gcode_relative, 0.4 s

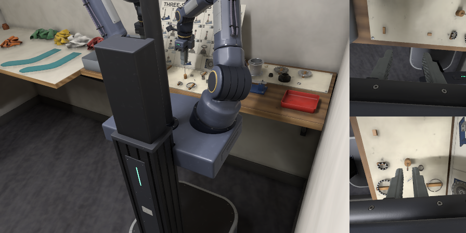R 394 159 940, 0 11 -99, 100 0 0, 15. L 324 299 1017, 0 0 -100, 0 -100 0, 50. Base. Camera -661 -476 1501, 67 46 -58, 51 -86 -9

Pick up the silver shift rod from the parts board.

T1 G91 G1 X0.2 Y-1.6 Z-2.7
T2 G91 G1 X0.1 Y-2.2 Z0.2
